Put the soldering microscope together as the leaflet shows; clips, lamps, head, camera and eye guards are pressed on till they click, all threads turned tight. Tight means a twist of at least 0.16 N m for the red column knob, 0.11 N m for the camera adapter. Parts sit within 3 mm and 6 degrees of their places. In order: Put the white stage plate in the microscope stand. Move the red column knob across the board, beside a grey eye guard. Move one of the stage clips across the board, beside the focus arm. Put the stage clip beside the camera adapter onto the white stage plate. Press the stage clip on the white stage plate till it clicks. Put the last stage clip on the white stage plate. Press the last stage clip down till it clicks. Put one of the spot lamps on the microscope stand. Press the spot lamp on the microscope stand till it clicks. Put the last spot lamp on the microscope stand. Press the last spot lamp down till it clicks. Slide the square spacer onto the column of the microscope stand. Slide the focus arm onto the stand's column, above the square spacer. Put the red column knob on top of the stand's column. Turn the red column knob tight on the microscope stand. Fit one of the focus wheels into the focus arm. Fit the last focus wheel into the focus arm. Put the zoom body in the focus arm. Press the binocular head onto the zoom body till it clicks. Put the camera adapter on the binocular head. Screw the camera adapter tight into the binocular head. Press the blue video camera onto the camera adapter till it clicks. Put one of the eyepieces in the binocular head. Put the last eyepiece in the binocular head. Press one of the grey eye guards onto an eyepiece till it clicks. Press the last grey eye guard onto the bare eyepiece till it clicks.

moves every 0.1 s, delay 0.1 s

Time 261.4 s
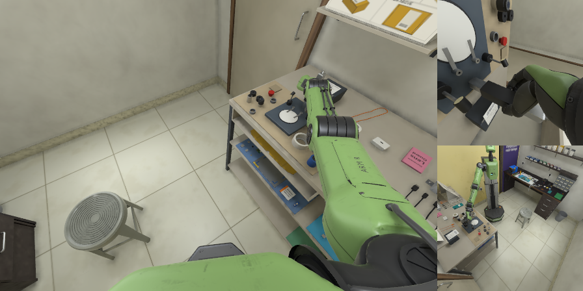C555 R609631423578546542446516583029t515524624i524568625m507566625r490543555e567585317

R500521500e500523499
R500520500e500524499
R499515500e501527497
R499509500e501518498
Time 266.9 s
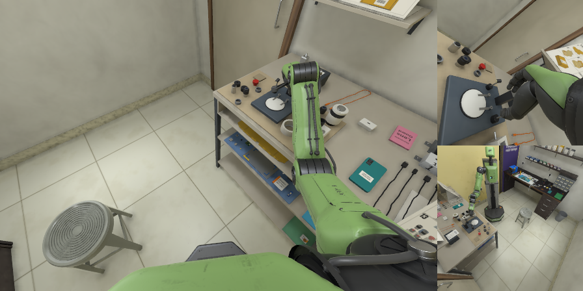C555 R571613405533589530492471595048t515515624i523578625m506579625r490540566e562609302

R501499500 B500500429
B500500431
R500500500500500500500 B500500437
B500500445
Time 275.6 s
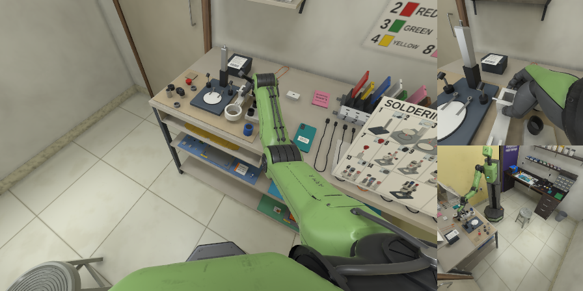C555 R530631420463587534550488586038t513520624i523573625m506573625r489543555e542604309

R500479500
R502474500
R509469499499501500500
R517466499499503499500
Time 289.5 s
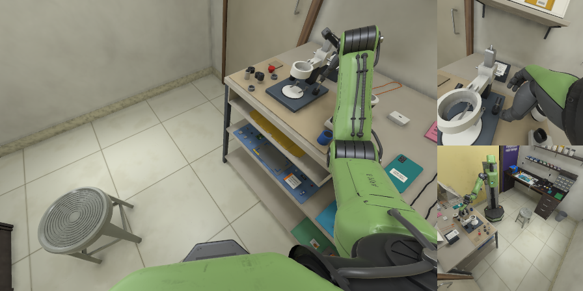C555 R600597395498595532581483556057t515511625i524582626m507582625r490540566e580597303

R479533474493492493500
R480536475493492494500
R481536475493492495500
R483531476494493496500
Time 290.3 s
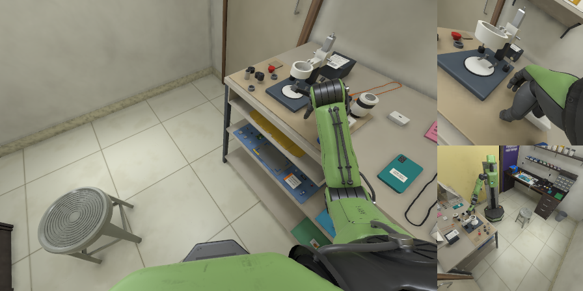C555 R587621374507598518565482574057t515511625i524582626m507582625r490540566e581615284

R498503498
hold
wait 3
R500499500
R500496500e500496500
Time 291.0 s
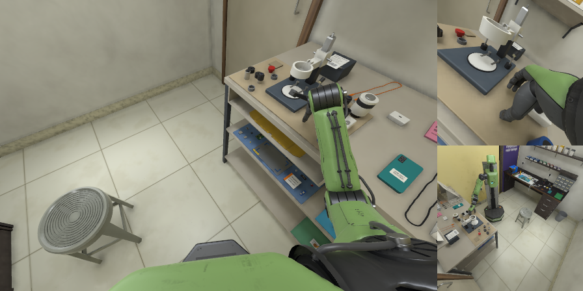C555 R587621373507598518564482574057t515511625i524582626m507582625r490540566e581615283

R500491500e500491500
R499487500e500487500
R499483500e500483500
R500479500e500480500
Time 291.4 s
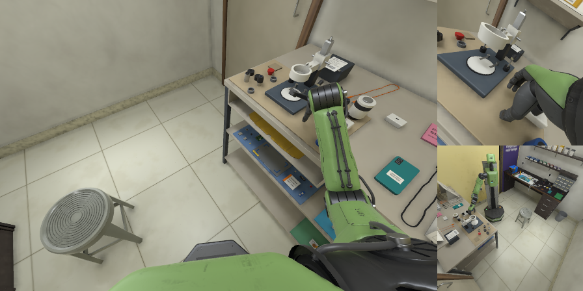C555 R586621373507598518564482574057t515511625i524582626m507582625r490540566e581616283

R500476500e500478501
R500474500e500478502
R500477500e500478501
R500479500e500479500
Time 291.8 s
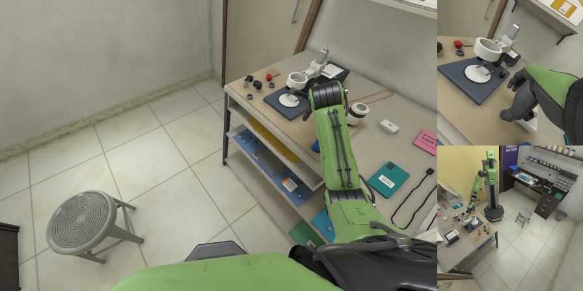C555 R586620373507598518564482574057t515511625i524582626m507582625r490540566e581616284

R500479499e500479500
R500478499e500479500
R500478500e500479500
R500479500e500479500
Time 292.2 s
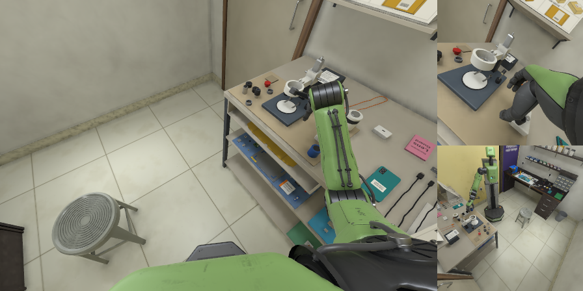C555 R586620373507598518564482574057t515511625i524582626m507582625r490540566e581615284

R500480500e500479500
R500479500e500479500
R500480500e500479500
R500479500e500479500
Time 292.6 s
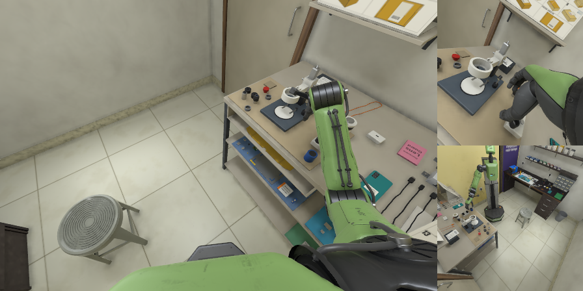C555 R586620373507598518564482574057t515511625i524582626m507582625r490540566e581616284

R500478500e500479500
R500478500e500479500
R500479500e500479500
R500479499e500479500
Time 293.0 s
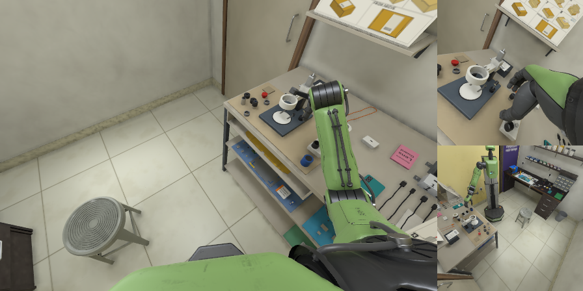C555 R586620373507598518564482574057t515511625i524582626m507582625r490540566e581615284

R500478499e500479500
R500479500e500479500
R500478500e500479500
R500479500e500479500
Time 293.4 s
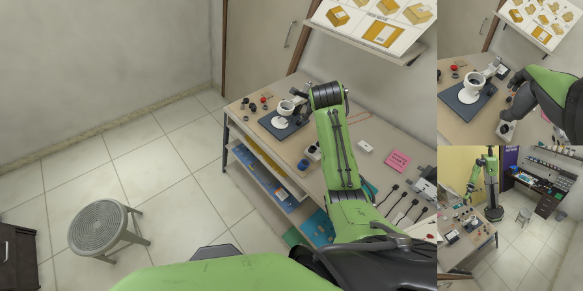C555 R586620373507598518564482574057t515511625i524582626m507582625r490540566e581615284

R500478500e500479500
R500479500e500479500
R500479500e500479500
R500480500e500479500
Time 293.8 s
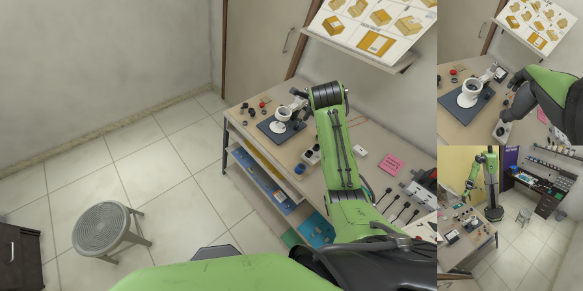C555 R587620373507598518564482574057t515511625i524582626m507582625r490540566e581615284

R499481500e500480499
R499485500e500481497
R500489500e500486498
R500493500e500493499
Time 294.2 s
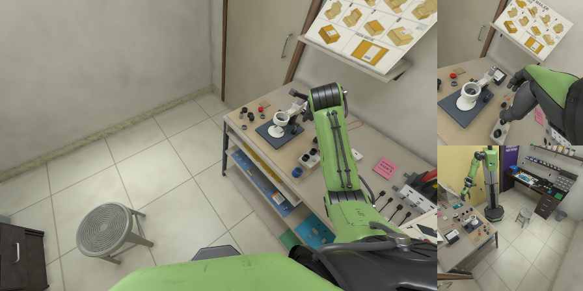C555 R586622373507598518564482574057t515511625i524582626m507582625r490540566e581616283

hold
hold
hold
B500500507
B500500522
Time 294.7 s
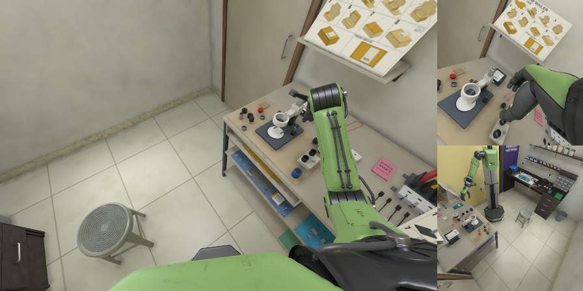C555 R586621373507598518564482574057t515511625i524582626m507582625r490540566e581616283

B500500540
R498500501 B500500554
R497500502 B500500560
B500500558
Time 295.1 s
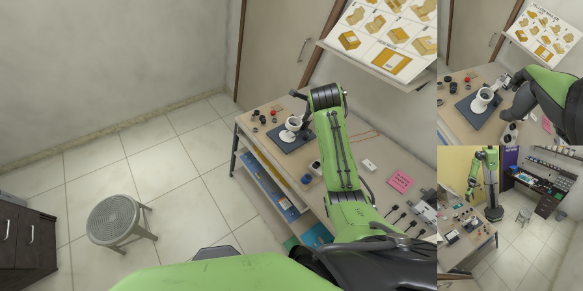C555 R586621373507598518564482574057t515511625i524582626m507582625r490540566e581616283

B500500549
B500500535
R501499498 B500500516
R502500498 B504500503
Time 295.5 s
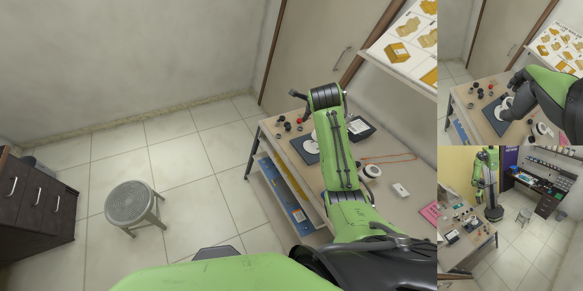C555 R586621373507598518564482574057t515511625i524582626m507582625r490540566e581615283

B511500498
R500500502 B519500498
B528500499
B536500500
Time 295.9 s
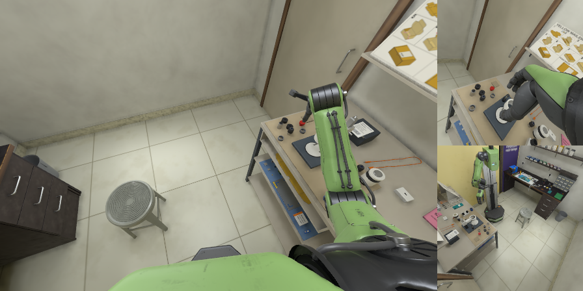C554 R586621374507598518564482574057t515511625i524582626m507582625r490540566e581616284

B543500500
B549500499
B555500499
B560500500
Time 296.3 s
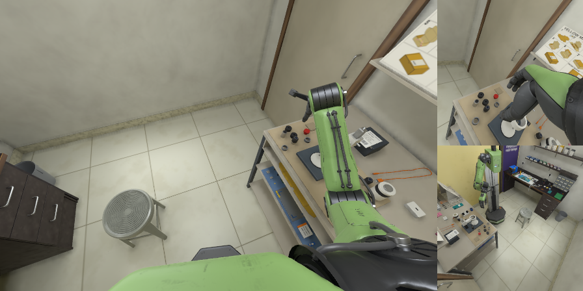C554 R586621374507598518564482574057t515511625i524582626m507582625r490540566e581615284

B564500500
B567500500
B570500499
B571500499
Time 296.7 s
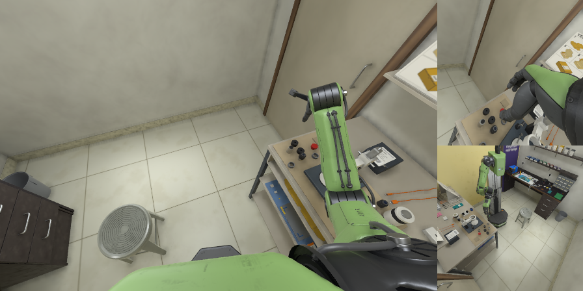C555 R587621373507598518564482574057t515511625i524582626m507582625r490540566e581615287

B570500499
B569500500
B568500500
B564500500
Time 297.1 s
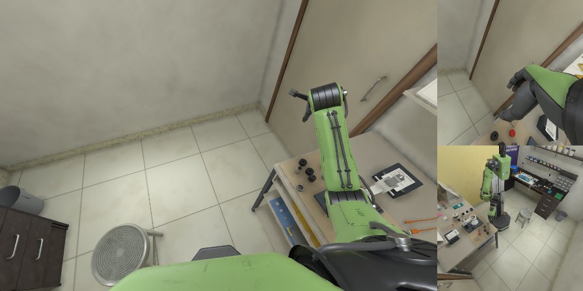C555 R586621373507598518564482574057t515511625i524582626m507582625r490540566e581615287

B560500499
B555500499
B550500500
B543500500
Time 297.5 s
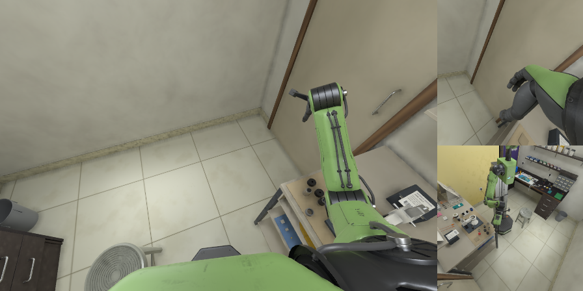C555 R587621373507598518564482574057t515511625i524582626m507582625r490540566e581615285

B535500500
B527500500
B520500500
B511500500
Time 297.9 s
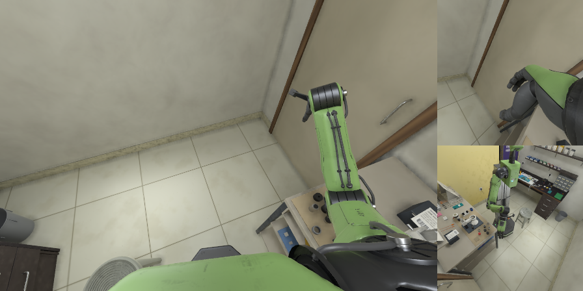C555 R587622373507598518564482574057t515511625i524582626m507582625r490540566e581615283

B504500498
B500500491
B499500478
R501500498 B500500465
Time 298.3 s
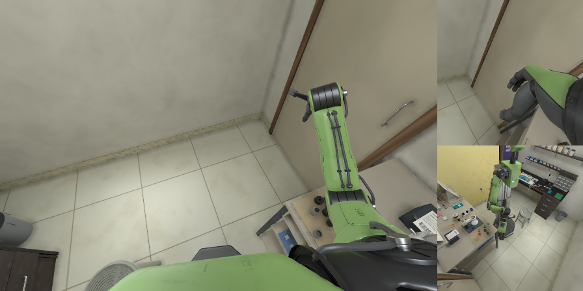C555 R587621373507598518564482574057t515511625i524582626m507582625r490540566e582615282

B500500454
B500500444
B500500436
R500499499 B500500430
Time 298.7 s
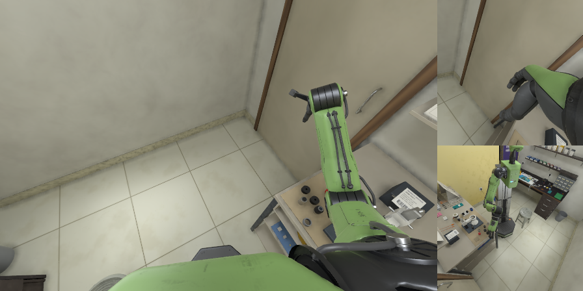C555 R587621373507598518564482574057t515511625i524582626m507582625r490540566e583615280

R501499499 B500500426
B500500423
R500500500500500500500 B500500424
B500500427
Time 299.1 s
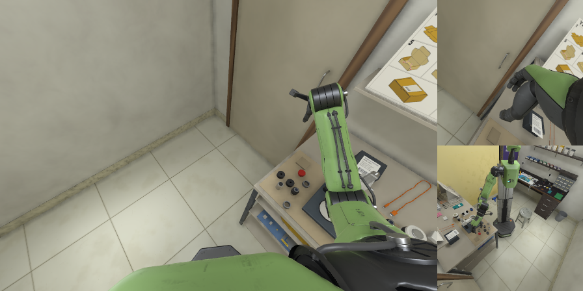C555 R587621373507598518565482574057t515511625i524582626m507582625r490540566e583615280

B500500432
B500500437
B500500446
B500500457
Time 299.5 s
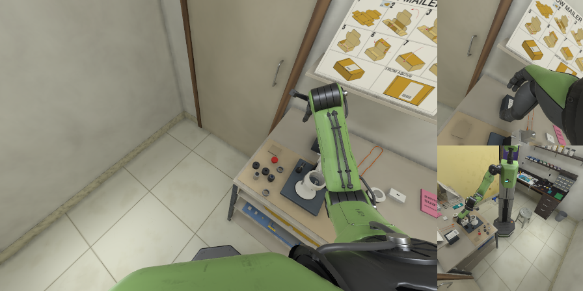C555 R587621373507598518564482574057t515511625i524582626m507582625r490540566e581615283

R499500500 B500500468
B500500480
hold
R498500501
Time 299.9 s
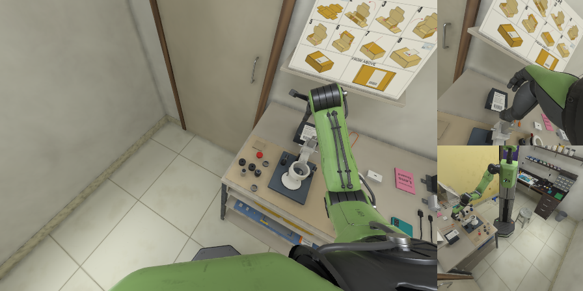C555 R587621373507598518564482574057t515511625i524582626m507582625r490540566e581616283

hold
hold
hold
R501499500500500500500
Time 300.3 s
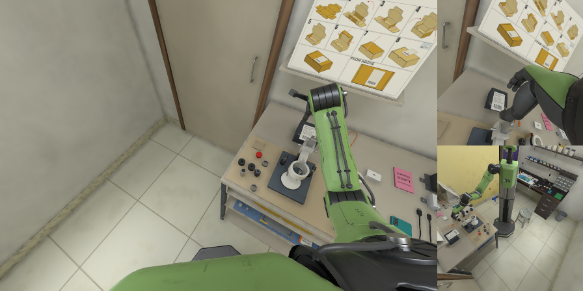C555 R586622373507598518564482574057t515511625i524582626m507582625r490540566e581616283

hold
hold
hold
Rt500499500i500501500m500499500
Rt500494501i498508501m499487495
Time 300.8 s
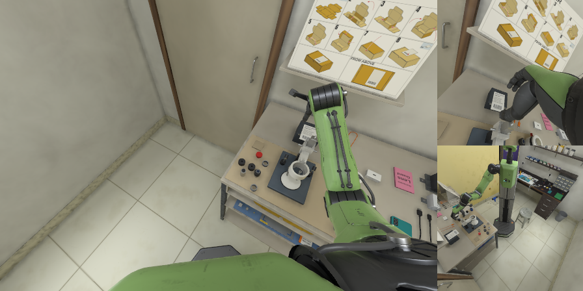C555 R587621373507598518564482574057t515511625i524583626m507582625r490540566e581615283

Rt500486500i495516500m498468477
Rt500480499i494520498m499464458
Rt500483498i493515497m502476457
hold
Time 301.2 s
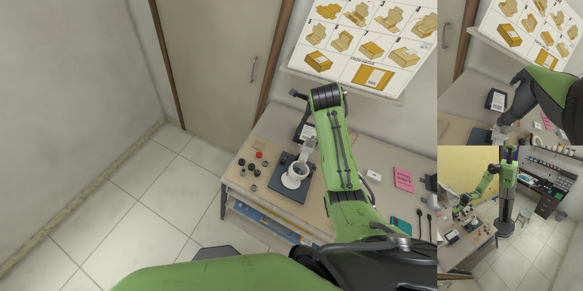C555 R587621373507598518564482574067t515491624i518603625m506545586r490540566e581615283

hold
Rm500500497
Ri500499500
R498504501499499500500t500508501i500491502m500500499
R495512503498497500500t500511501i500487501
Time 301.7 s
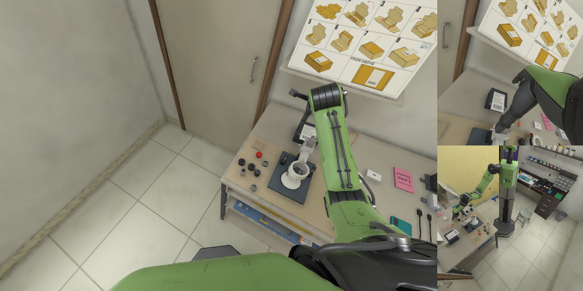C555 R587621373507598518564482574071t515488623i515605624m506544575r490540566e581616283

R491520505498495500500t500513501i500484501
R488527506497493500500t500512500i500488500
R484533506496492500500t500512500i500487500
R481539505495490501500t500512500i500494500
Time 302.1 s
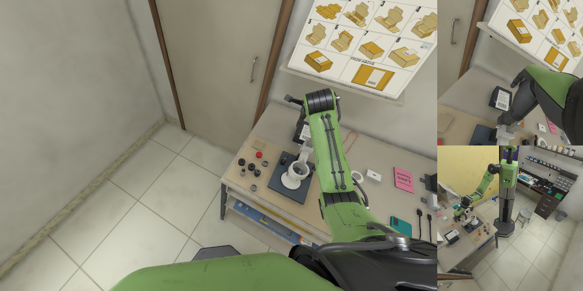C555 R582631375506599514558485580046t515504624i515587625m506543574r490540566e576619282

R478542504496489500500t500506500i500495500
R477543503496489501500t500504500i500496500
R476543501496490501500t500503500
R475542500496490501500
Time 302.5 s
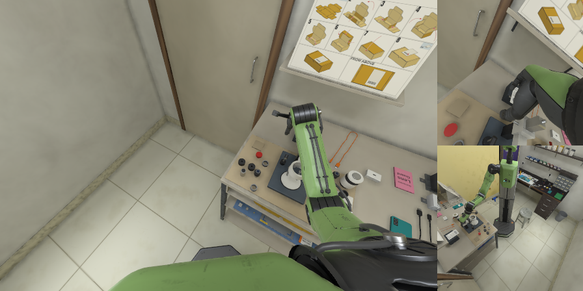C555 R573650377503600508544492589034t515513624i515579625m506543574r490540566e568624280

R474541498497490501500t500503500i500496500
R473541496497490501500t501514498i501485498m500500497r500500498
R473540494498490501500t500504500i500495500m500500499r500500499
R473538494498490501500t500498500i500504500m500500501r501500500
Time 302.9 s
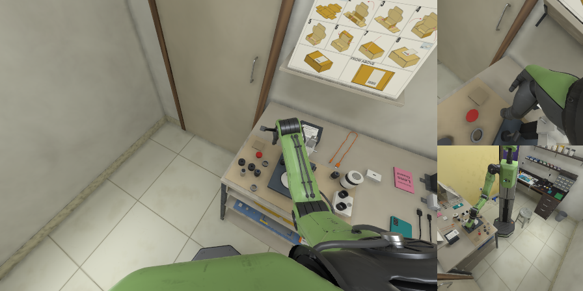C555 R563665376501600503532497595026t515517624i515574625m506543574r490540566e562627278

R477535494498492501500m500500502r500500501
R483531495499494501500
R488526496499496500500
R492520497500497500500
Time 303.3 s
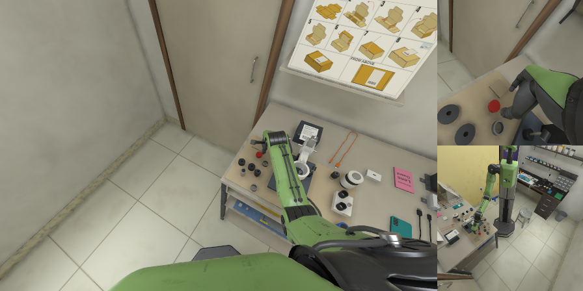C555 R553682373500600500520500598030t515516624i515577625m506543574r490540566e554630275

R496512498
hold
R499500500500500500500
hold
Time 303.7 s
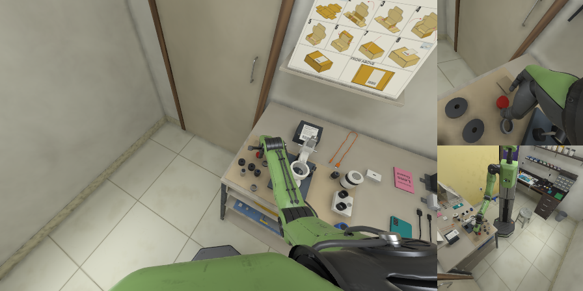C555 R552687372500600500518500598030t515516624i515577625m506543574r490540566e553630275

hold
R500504500
R500511500
R500515500499499500500
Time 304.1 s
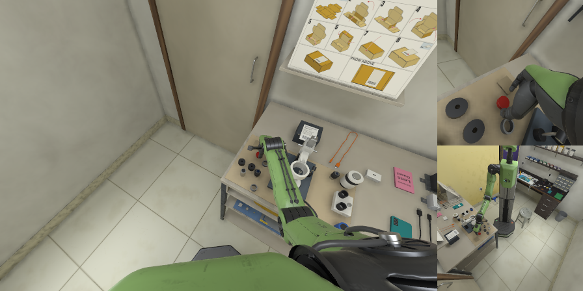C555 R552687372500600500518500598030t515516624i515577625m506543574r490540566e553630275

R500513500
R500510500
R500507500
R500504500
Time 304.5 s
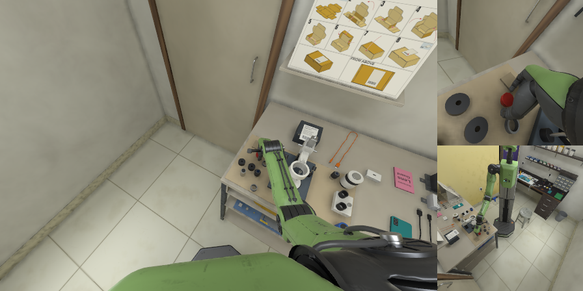C555 R552693372500600499517501599030t515516624i515577625m506543574r490540566e552629276

hold
hold
Rt500501500
Rt500506500i500496500
hold
